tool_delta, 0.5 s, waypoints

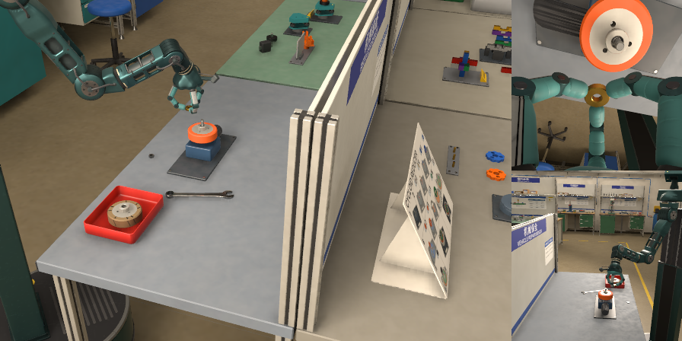R -209 898 1716, 0 100 1, -56 1 -83, 24, tips 0 -20 135, 18 10 136, -17 10 136. Base. Camera 1059, 1 55 83, 100 -2 0

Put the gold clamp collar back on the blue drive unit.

R553499519499500499485t500502499i496498498m504498498 B500500500
